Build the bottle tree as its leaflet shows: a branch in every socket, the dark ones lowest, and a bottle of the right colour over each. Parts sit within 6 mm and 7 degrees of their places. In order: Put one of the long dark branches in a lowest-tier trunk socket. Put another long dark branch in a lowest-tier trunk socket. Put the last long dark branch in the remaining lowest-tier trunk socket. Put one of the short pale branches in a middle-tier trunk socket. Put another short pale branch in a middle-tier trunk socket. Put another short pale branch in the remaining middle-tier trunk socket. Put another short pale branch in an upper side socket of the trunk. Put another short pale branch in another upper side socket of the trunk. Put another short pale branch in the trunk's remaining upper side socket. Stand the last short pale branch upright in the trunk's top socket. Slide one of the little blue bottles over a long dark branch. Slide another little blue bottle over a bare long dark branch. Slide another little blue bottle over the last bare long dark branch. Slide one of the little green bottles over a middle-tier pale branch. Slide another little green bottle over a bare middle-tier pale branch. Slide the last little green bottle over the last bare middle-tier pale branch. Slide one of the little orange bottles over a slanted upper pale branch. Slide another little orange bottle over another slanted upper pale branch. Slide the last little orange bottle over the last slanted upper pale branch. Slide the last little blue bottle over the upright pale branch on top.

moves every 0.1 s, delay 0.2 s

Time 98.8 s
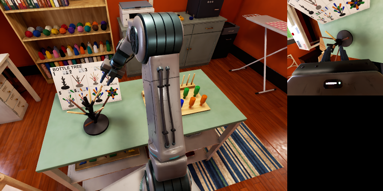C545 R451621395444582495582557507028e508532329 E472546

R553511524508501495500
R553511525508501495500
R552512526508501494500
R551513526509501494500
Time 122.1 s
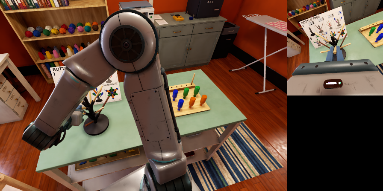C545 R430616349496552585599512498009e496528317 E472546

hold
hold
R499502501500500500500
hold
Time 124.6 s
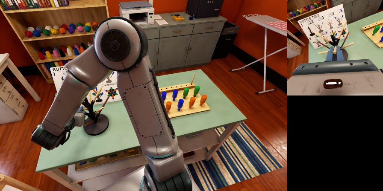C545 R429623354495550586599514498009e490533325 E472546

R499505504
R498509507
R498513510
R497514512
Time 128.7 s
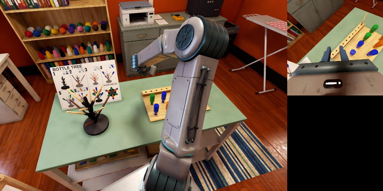C545 R516628432530568567587510451028e536538336 E472546

R551514521497506500500e521508502
R552514520497506500500e521510502
R551515520497507500500e521512503
R550515521497507500500
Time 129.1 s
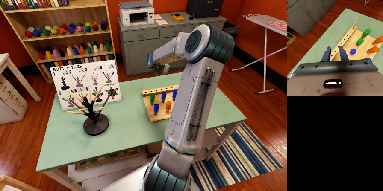C545 R538633441536572560582507443028e544544341 E472546

R551514521497506500500
R551514521497506500500
R551515521497506500500
R550516522498506500500
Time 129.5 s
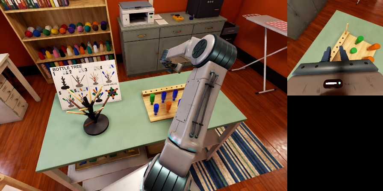C545 R560639449541574553576505435028e552553347 E472546

R549517522498506500500
R544518521498506500500
R538519518498504499500
R527517515499502499500
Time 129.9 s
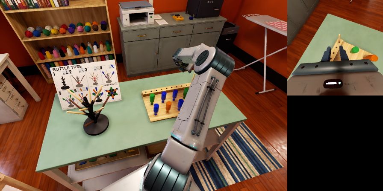C545 R582645458545577546569502428028e559567354 E472546

R517515511499502500500
R508511507500501500500
R502506504
hold
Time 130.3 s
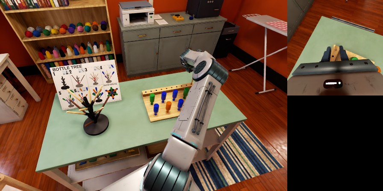C545 R595652464547578541566500425028e562580359 E472546

hold
hold
hold
hold
R500501503
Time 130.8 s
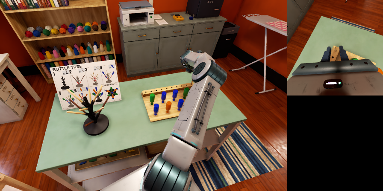C545 R596653464547578542566501425028e562581359 E472546

hold
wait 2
R503512506500500499500
R506523510501500499500
R507529511
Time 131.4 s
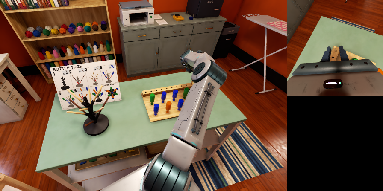C545 R596653464547578542566501425028e562581360 E472546

R507525509
R504518506
R502511505
R501505503
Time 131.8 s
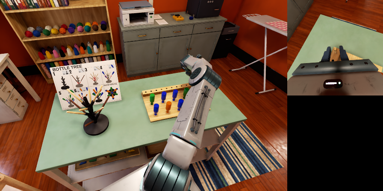C545 R598663468548577542565501424028e562590363 E472546

hold
R500502502500500499472
hold
R500502503500500500500
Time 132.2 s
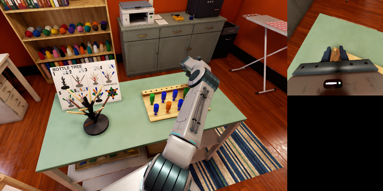C545 R599665468548577542566501425028e562592364 E472546

hold
R500502502
hold
hold
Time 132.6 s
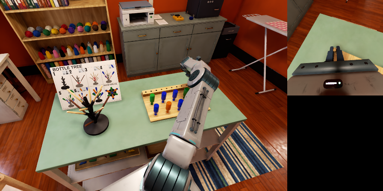C545 R599665469548577543566501425009e562593364 E472546

hold
hold
R500503502
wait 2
R500493502
R500483502
R500470503
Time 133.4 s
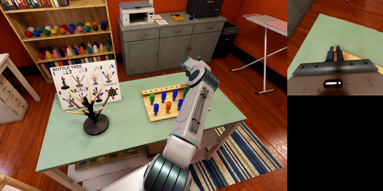C545 R599665468548577543566501425009e562592364 E472546

R498465501
R487465494500499500500
R475470485500498500500
R464474479500497500500
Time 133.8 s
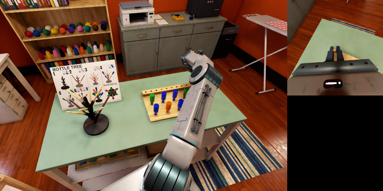C546 R598652468548576543566501425009e562586362 E472546

R459478477499495501500
R456480475499494501500
R455481474499494500500e494454469
R453483474500494500500
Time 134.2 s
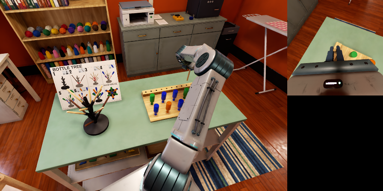C545 R583641458545576546570501429009e560567354 E472546

R453485475500493501500
R452486475499493501500
R453486475499493500500
R451487475500493500500
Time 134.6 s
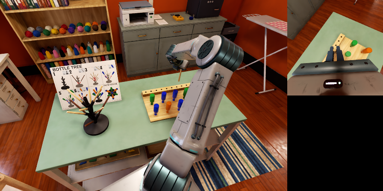C545 R563633446541576550577501436009e555552344 E472546

R451487475500493501500
R451488475499494501500
R451488476499494500500e483476471
R451489476500493500500
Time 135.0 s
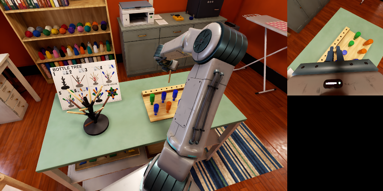C545 R543627435535576554583501444009e547540335 E472546

R451489476500493501500
R450489476499493501500
R450490477499493500500
R450490477500493500500
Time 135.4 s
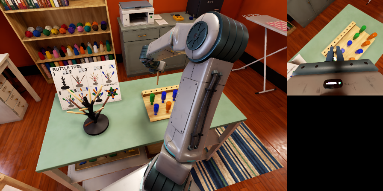C545 R522621423529576557588502452009e539532327 E472546

R450490477500494500500
R450490477499494500500e483486473
R449490478499493501500e484487474
R449491478500493501500e483488474
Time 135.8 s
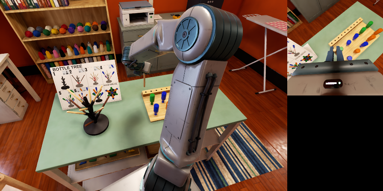C545 R501616412524576560592501461009e530527320 E472546

R449491478500493500500
R449491478500493500500
R448490479500493501500
R448489479500494501500
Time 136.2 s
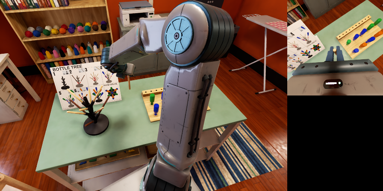C545 R480612402518577562596501471009e524525316 E472546

R448489480499494500500
R448489481499493500500
R448489481500493500500e489499496
R448488482500493500500
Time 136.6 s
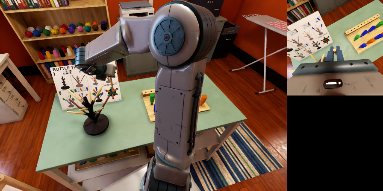C545 R458606392512577563598502480009e518525316 E472546

R449487484500494501500
R454488486500495501500
R461490489500496500500
R471495493
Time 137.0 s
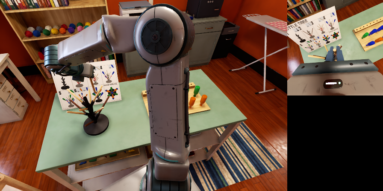C545 R437600383505577564599502489009e512527321 E472546

R480500497500499500500
R489501499
hold
hold
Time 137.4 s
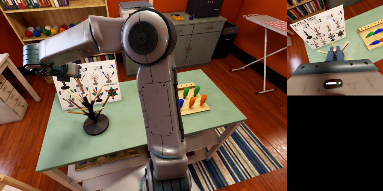C545 R426598380503577564600502492009e505530326 E472546

hold
R499508501500499500507
R498514501
R498514501500500500500
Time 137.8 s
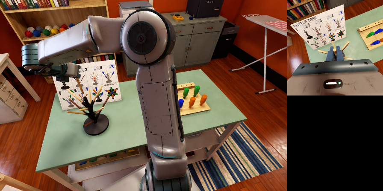C545 R426598380503577564600502493009e504530326 E472546

R499510501
hold
R499502501
hold
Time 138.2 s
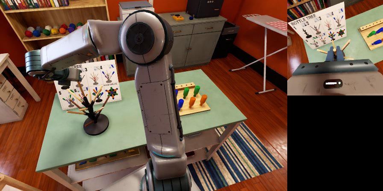C545 R426603380503577564600502493009e504531328 E472546

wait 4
R498501501
hold
hold
hold
R499503501499500499500
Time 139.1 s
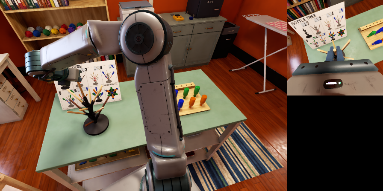C545 R425603380503577564600502493009e503531328 E472546

R499505501
R499505501
R499504501
R499504501
R499504502
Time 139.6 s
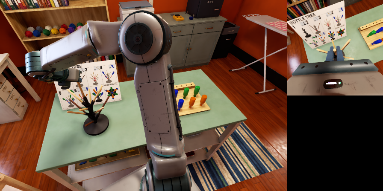C545 R425604380504577564600501493009e503532328 E472546

R499505502
R499506501
R499511501
R499516501
